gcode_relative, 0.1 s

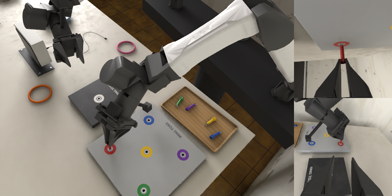R 612 -62 967, 8 93 -36, 99 -5 10, 36. L 624 160 857, 76 27 -59, -33 94 1, 10. Camera 687 411 1406, -34 -48 -81, -85 53 4

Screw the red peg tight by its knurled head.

T2 G91 G1 X-0.1 Y0.6 Z-0.1 A0.5 B0.0 C-6.5 S5.9
